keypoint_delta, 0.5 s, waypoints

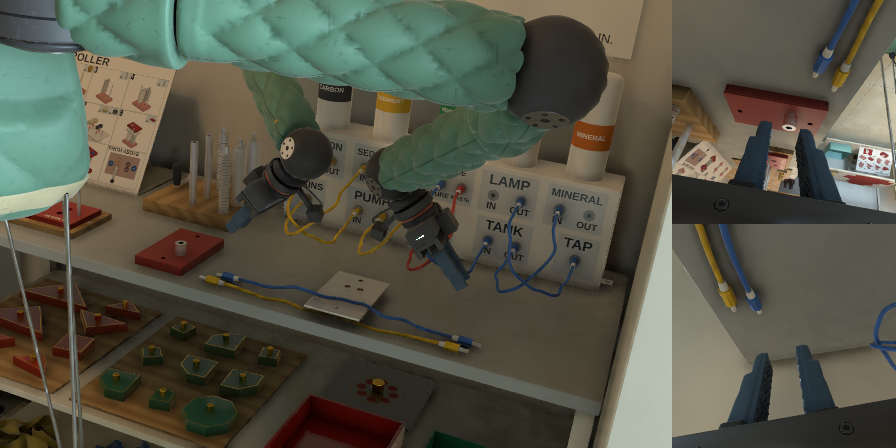R 261 588 1292, 62 77 -16, 25 0 97, 23. L -121 588 1450, -54 78 33, -48 3 -87, 23. Base. Camera 1535, 3 37 93, 100 -9 0

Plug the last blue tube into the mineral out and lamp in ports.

R511546477487500480499501476 L506547481490497475479499480 B500500500
